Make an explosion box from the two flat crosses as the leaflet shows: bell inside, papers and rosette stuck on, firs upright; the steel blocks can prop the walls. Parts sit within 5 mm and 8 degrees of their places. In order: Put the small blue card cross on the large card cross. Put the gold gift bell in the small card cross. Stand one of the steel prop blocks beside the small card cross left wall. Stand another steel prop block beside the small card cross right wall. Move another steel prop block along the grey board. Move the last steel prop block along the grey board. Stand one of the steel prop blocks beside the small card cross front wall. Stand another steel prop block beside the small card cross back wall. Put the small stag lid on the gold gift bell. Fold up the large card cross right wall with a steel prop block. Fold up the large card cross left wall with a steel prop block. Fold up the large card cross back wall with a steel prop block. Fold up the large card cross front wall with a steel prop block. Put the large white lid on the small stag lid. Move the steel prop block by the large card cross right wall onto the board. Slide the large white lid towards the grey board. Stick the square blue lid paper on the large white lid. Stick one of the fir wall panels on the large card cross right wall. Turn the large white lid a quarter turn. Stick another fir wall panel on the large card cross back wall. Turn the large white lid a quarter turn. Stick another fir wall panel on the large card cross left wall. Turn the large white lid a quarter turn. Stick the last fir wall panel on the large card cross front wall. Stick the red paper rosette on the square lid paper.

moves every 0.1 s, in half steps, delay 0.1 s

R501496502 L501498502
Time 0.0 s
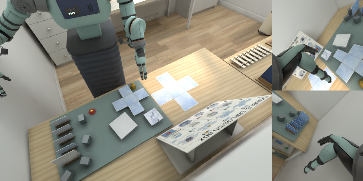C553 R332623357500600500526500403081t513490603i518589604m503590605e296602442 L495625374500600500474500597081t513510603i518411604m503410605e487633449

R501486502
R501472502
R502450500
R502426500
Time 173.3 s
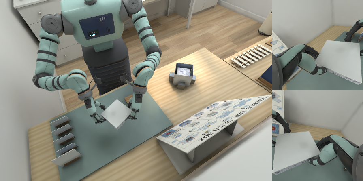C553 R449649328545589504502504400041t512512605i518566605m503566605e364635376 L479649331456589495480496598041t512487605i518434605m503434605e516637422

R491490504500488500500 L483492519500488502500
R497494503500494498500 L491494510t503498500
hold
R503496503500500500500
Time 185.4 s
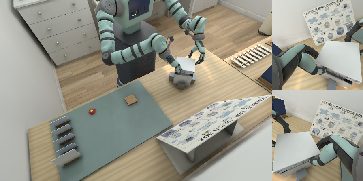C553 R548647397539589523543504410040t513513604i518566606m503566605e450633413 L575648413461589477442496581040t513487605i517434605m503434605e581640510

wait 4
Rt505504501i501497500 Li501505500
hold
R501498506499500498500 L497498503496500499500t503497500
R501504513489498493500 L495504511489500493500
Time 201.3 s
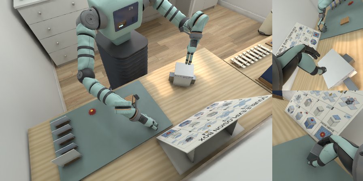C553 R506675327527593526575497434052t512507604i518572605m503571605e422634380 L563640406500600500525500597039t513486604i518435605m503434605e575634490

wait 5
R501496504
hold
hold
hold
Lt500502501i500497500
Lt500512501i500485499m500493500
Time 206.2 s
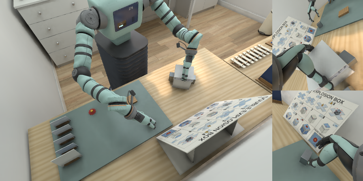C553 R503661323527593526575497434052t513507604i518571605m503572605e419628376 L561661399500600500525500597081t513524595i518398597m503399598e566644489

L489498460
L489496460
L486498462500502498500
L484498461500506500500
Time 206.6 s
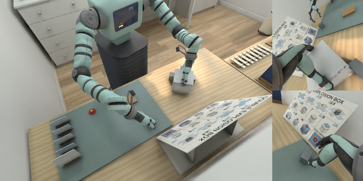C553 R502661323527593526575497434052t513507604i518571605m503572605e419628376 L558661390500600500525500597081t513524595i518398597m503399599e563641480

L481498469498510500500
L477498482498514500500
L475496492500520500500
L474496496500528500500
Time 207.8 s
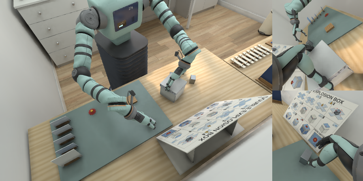C553 R502661323527593526575497434052t513507604i518571605m503572605e419628376 L540661380500600500571500570081t513524595i518398597m503399599e557631466

L472496498500530500500
L478498499500530500500
L480496497500522500500
L478496497500510500500
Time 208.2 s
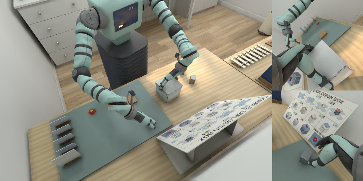C553 R502661323527593526575497434052t513507604i518571605m503572605e419628376 L534661379500600500585500552081t513524595i518398597m503399599e553628460

L477498495
L477498493
L479498493
L479496493
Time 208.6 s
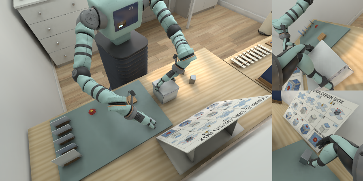C553 R502661323527593526575497434052t513507604i518571605m503572605e419628376 L529661377500600500588500548081t513524595i518398597m503399599e550626458

L485496494i500502501
L498498501i500499500
Lt500501499i500499499m500499499
Lt500502498i500498498m500498498
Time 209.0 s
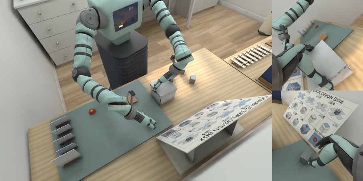C553 R502661323527593526575497434052t513507604i518571605m503572605e419628376 L526661375500600500588500548081t513524595i518398597m503399599e548626456

Lt500503498i500498498m500497498
Lt500503498i500497498m500497498
Lt500505496i500495496m500494496
Lm500495496
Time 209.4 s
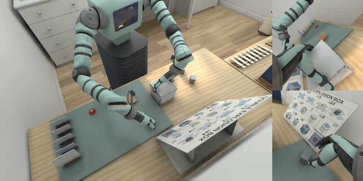C553 R502661323527593526575497434052t513507604i518571605m503572605e419628376 L527661375500600500588500548081t513527593i518394594m503396596e548626457

Lt500502498i500498498
Rt500499500i500502500
Rt500491500i500511498m500506499 Lt500499501
Rt499478497i500525493m500517497
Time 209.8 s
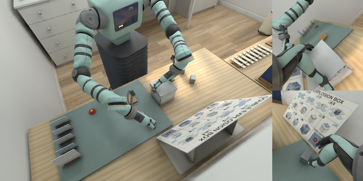C553 R502661323527593526575497434053t513507604i518572605m503572605e419628376 L527661375500600500588500548081t513530590i518392591m503391593e548626457

Rt499469490i500530489m500527492
Rt499472487i500526488m500533487
Rt500480487i500517490
Rt501490492m500514492
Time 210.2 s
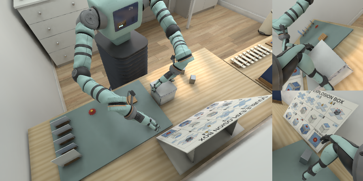C553 R502661323527593526575497434081t512475595i518604594m503602596e419628376 L527661375500600500588500548081t513530591i518392591m503391593e548626457

Rt501496495
hold
R499486504t500504503i500495504m501495504 L499492504
R499464504 L499482504
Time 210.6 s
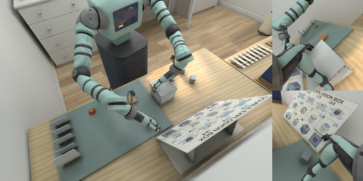C553 R502661323527593526575497434081t513469589i518609590m503611591e419628376 L527661375500600500588500548081t513530591i518392591m503391593e548626457

R490444500500502500500t500504504i500495504m500495504 L501468504
R467432492500506498500t500503503i500496503m500495503 L501450504
R448440486506518493500 L510442509500498500500t500502498i500498498m500498498
R441466482513536487500 L528444521500490500500
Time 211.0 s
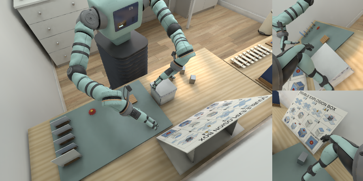C553 R498649322530592526572496431081t513474594i518603595m503604596e415624375 L527653376500600500587500548081t513530591i518392591m503391592e550624456

R431486480517550479500t500502502 L550456532500476500500
R415494476516554475500t500501500i500498501e421516531 L570476543500462502500
R405494474514554475500t500499499i500501500e420516537 L581488548500452502500
R401496475510554474500t500499499i500499500 L590492554500448500500
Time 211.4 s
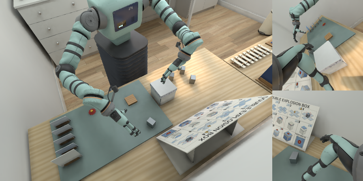C553 R481646316553582521541496409081t513476595i518601596m503602597e399624379 L540646382500600499575500567081t513531589i518390589m503389591e560625463

R399496475506554473500t500501501i500498501 L590494554502450500500
R400496473504554472500t500501500i500499500m500501500 L585494550502454500500
R402498473502554472500t500502501i500499501m500499500 L570494543500462500500
R403498474498556473500t500501500i500502499m500500501e467542554 L549496530500474500500e514508530
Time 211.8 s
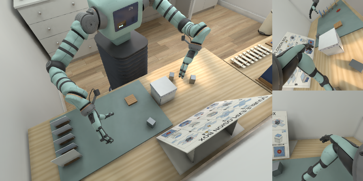C553 R460645309573568498501497400081t513476595i518600597m503603597e382626389 L559645393500600500545500589081t513531589i518390589m503389591e572629478

R405498476494556472500e485562556 L527496517502486500500
R405498474492556472500m500501500e503574556
R403500474490556473500e523582552 L503498503
R405498474487556476500t501499500 L501498502
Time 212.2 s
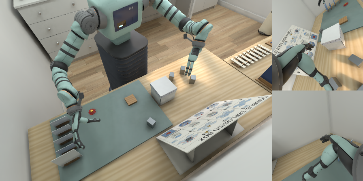C553 R439644303578551464460497409081t512477596i518602596m503603597e376637401 L564644396500600500537500593081t513531589i518390589m503389591e574630483

R409498477483556477500
R411500477481558477500
R424502480478558479500
R450504486477558482500
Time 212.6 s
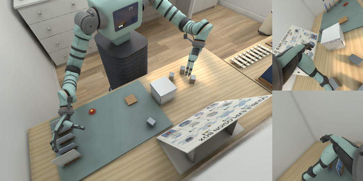C553 R418643296563530429426497433081t513476596i518602596m503603597e387653410 L564644396500600500537500593081t513531589i518390589m503389591e574630483

R461516489482548488500
R452534485489526493500
R452546485496510499500
R473544494e502500500
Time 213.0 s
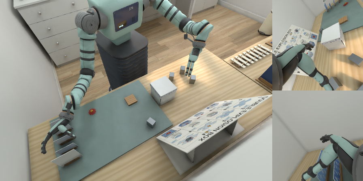C553 R406647292544517412411497455081t513476596i518602596m503603597e407662412 L564645396500600500537500593081t513531589i518390589m503389591e574630483

R492532500e508502502
Re508502500
R503500503
hold
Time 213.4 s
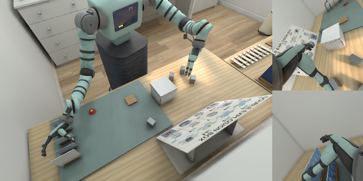C553 R404653291543518411410497456081t513476596i518602596m503603597e407662413 L564645396500600501537500593081t513531589i518390589m503389591e574630483

hold
hold
R505504495
R512514484502500500500
R516520477
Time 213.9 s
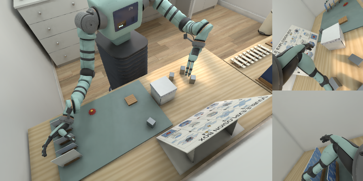C553 R405654291543518411410497456081t513476596i518602596m503603597e408662412 L564644396500600500537500593081t513531589i518390589m503389591e574630483

R516522475502498500500
R513518478
R510510484502500500500
R509506488
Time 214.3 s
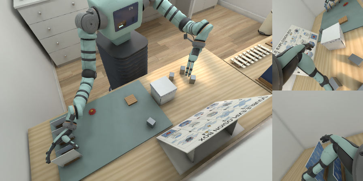C553 R408660285543519412411497455081t513476596i518602596m503603597e412660407 L564645396500600501537500593081t513531589i518390589m503389591e574630483

R509502490
R505500495
hold
hold
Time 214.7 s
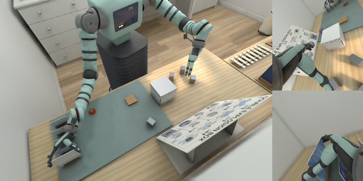C553 R409661282543520412410498456081t513476596i518602596m503603597e415659404 L564645396500600501537500593081t513531589i518390589m503389591e574630483

Rt500502502i500498502m500497502
Rt500509505i500492506m500491506
Rt500512507i500488508m500488508
Ri500492504m500492505
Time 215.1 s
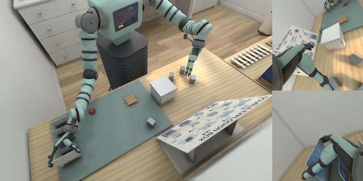C553 R409661282543520412410498456081t513481599i518599599m504598601e415659404 L564644396500600500537500593081t513531589i518390589m503389591e574630483

Rt500505503i500494503m500494503
Rt500498498i500494502m500499499
Rt500497497i500493503
Rt500498497i500494502
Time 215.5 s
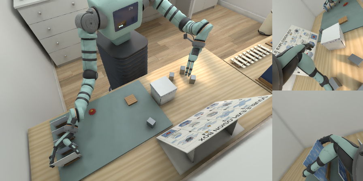C553 R409661282543520412410498456081t513482600i518594602m504594603e415659404 L564644396500600500537500593081t513531589i518390589m503389591e574630483

Rt500500499m500499500
Rt500500499
Ri499496502
hold
hold
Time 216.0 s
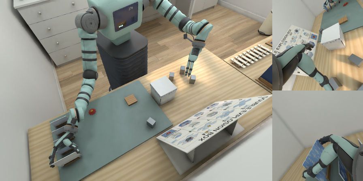C553 R409661282543520412410498456081t513481598i518593602m504593603e415659404 L564644396500600500537500593081t513531589i518390589m503389591e574630483

R502484500
R502474500
R507468504i500496501
R518464510
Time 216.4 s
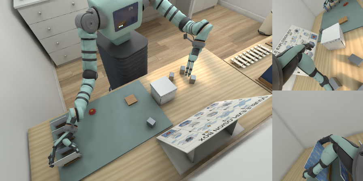C553 R409659282543520412410498456081t512481597i517592603m504593603e414659404 L564645396500600501537500593081t513531589i518390589m503389591e574630483

R538460521t501502502i501495502m500498501e514506511
R560460534e530514519
R581468548m500498501e556520532
R596476557500498500500t500498500i500502500m500499501e569522539
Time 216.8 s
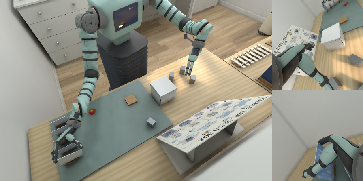C553 R418652286543520412410498456081t513482599i518588605m504592604e418661407 L564644396500600500537500593081t513531589i518390589m503389591e574630483

R584474554505492503500t500504502m500499501e540516532
R559472545509486506500t500505503
R529482525507488506500t500507503
Ri500499500m500499500
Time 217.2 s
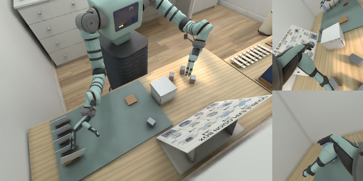C553 R435647297547524415413497451081t513484601i518588605m504591605e426665414 L564645396500600501537500593081t513531589i518390589m503389591e574630483

Rt500501500i500502499
Rt500501501
R498496501t500498500i500507497m500503499
R484496500498502500500t500493496i500515493m500509495
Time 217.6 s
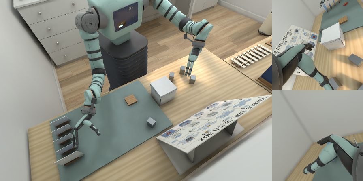C553 R436647297548526417414497449081t513488602i518586605m504590605e425665414 L564645396500600501537500593081t513531589i518390589m503389591e574630483

R464500498497504497500t500489494i500515492m500513493
R442502493495504497500t499491494i500513492m500510494
R424504491495506497500t500494496i501510493
R418504489493508496500
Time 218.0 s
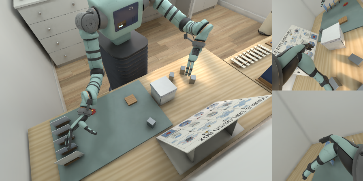C553 R429647296547523415413497451081t512479598i517597600m504601599e421665414 L564645396500600500537500593081t513531589i518390589m503389591e574630483

R420504490493508496500e460494495
R431510488495506497500t500500499
R442516486496504499500i500503497
R458518488i500503497
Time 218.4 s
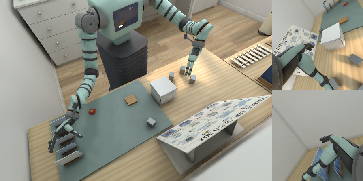C553 R412649293543518412411497455081t512476596i518602598m504603598e412664413 L564644396500600500537500593081t513531589i518390589m503389591e574630483

R473518492i500503497
R484510496i500503497
Ri500503497
Ri500503497
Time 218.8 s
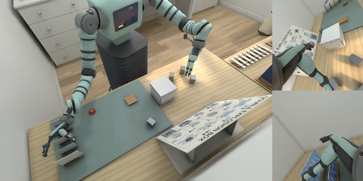C553 R405654291543517411410497456081t512477596i518602598m504603598e409663412 L564645396500600501537500593081t513531589i518390589m503389591e574630483

Ri500503497
R501496502i500503497
Ri500503497
Ri500503497
Ri500503497
Ri500503497
Ri500503497
Ri500503497
Ri501503497
R501496504i501503497
Ri501503497
Ri500502497
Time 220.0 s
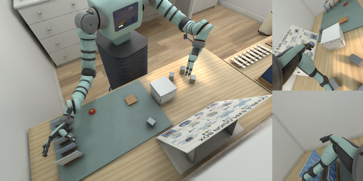C553 R405654291543518411410497456081t512477596i518602598m504603598e409663412 L564645396500600501537500593081t513531589i518390589m503389591e574630483

Ri500502497
Ri500502497
Ri500503497
Ri500503497
Ri500503497
Ri500503497
Ri500503497
Ri500503497
Ri500503497
Ri500503497
Ri501503497
Ri501503497
Ri501503497
Ri500503497
Ri500503497
Ri500503497
Ri500503497
Ri500503497
Ri500503497
Ri500503497
Ri500503497
Ri500503497
Ri500503497
Ri500503497
Ri501502497
hold
Ri501502497
Ri500503497
Ri500503497
Ri500503497
Ri500503497
Ri500503497
Ri500503497
Ri500503497
Ri500503497
Ri500503497
Ri500503497
Ri500503497
Ri500503497
Ri501503497
Ri501503497
Ri501503497
Ri500503497
Ri500503497
Ri500503497
R502496500i500503497
R507502496i500503497
R515512489500498500500i500503497
R523518483502496500500i500502497
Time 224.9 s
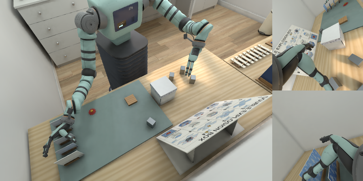C553 R406654290543518411410497456081t512477596i518602598m504603598e410663412 L564644396500600500537500593081t513531589i518390589m503389591e574630483

R525520479i500502497
R521516480i500502497
R514510485i500503497
R509506486i500503497
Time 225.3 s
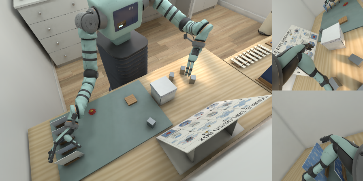C553 R410659285544518412411497455081t512477596i517602598m504603598e415661408 L564645396500600501537500593081t513531589i518390589m503389591e574630483

R509504488
R505500495
hold
R500496502i501503497
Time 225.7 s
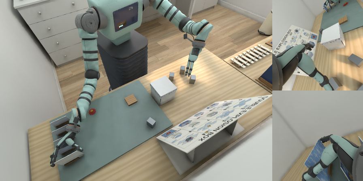C553 R412661283544518412411497455081t512477596i517602598m504603598e418660405 L564645396500600500537500593081t513531589i518390589m503389591e574630483

Ri501503497
Ri501503497
Ri500503497
Ri500503497
Ri500503497
Rt500502502i500493504m500496503
Rt500509505i500488506m500490506
Rt501512507m500488507
Rm500494503
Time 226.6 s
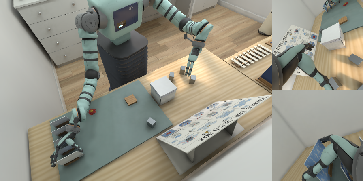C553 R412661282544519412411497455081t512479597i518597601m504599600e418660405 L564645396500600501537500593081t513531589i518390589m503389591e574630483

Rt501500500m500497501
Rt500501499i500492503m500501499
Ri500491503m500500499
Rt500502500i500492503
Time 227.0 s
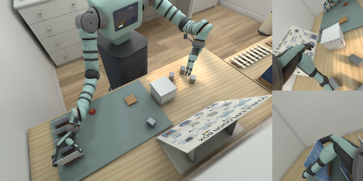C553 R412661283544519412411497455081t512480599i518594602m504593603e418660405 L564644396500600500537500593081t513531589i518390589m503389591e574630483

Rt500502501i500494502
hold
hold
hold
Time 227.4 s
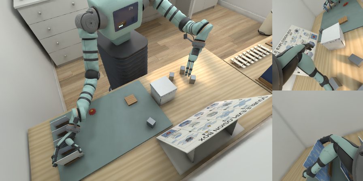C553 R412661282544519412411497455081t512481599i518593602m504593603e418660405 L564644396500600500537500593081t513531589i518390589m503389591e574630483

R499494506
R498492508
R499490506
R499486504
R499482504
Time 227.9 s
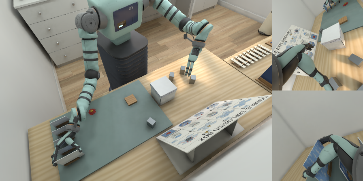C553 R412661283544519412411497455081t512481599i518593603m504593603e417660405 L564645396500600501537500593081t513531589i518390589m503389591e574630483

R500480502
R500480502
R501480502
R501482502
